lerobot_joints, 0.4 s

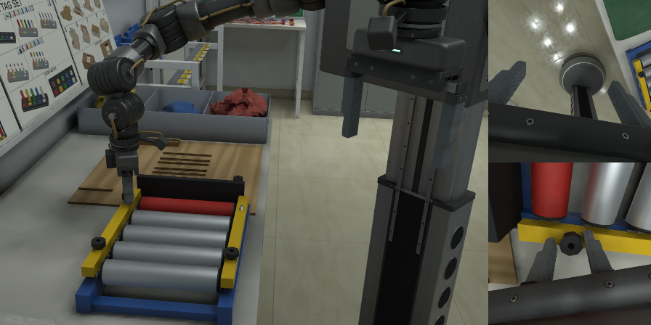R joints 59 52 -78 83 -74 -17 144, 486 -432 101, 0 0 -100, 46 89 0, 37. L joints 129 27 -129 90 -72 34 147, 564 287 473, 0 0 -100, 0 -100 0, 110. Torso joints 896. Base. Camera 1097 598 691, -64 -66 -39, -73 68 3
{"right_j1.pos": 58.7, "right_j2.pos": 52.2, "right_j3.pos": -78.1, "right_j4.pos": 83.0, "right_j5.pos": -74.3, "right_j6.pos": -16.8, "right_j7.pos": 143.9, "right_grip.pos": 33, "left_j1.pos": 129.4, "left_j2.pos": 27.2, "left_j3.pos": -128.5, "left_j4.pos": 90.2, "left_j5.pos": -71.9, "left_j6.pos": 34.4, "left_j7.pos": 146.7, "left_grip.pos": 100, "t1.pos": 895.8, "forward.pos": 0.0, "left.pos": 0.0, "turn_left.pos": 0.0}

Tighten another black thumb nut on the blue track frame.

{"right_j1.pos": 61.5, "right_j2.pos": 52.7, "right_j3.pos": -83.1, "right_j4.pos": 84.0, "right_j5.pos": -71.9, "right_j6.pos": -15.1, "right_j7.pos": 123.0, "right_grip.pos": 33, "left_j1.pos": 129.6, "left_j2.pos": 27.1, "left_j3.pos": -128.5, "left_j4.pos": 90.2, "left_j5.pos": -72.0, "left_j6.pos": 34.5, "left_j7.pos": 146.6, "left_grip.pos": 100, "t1.pos": 894.6, "forward.pos": -0.1, "left.pos": -0.2, "turn_left.pos": 0.0}
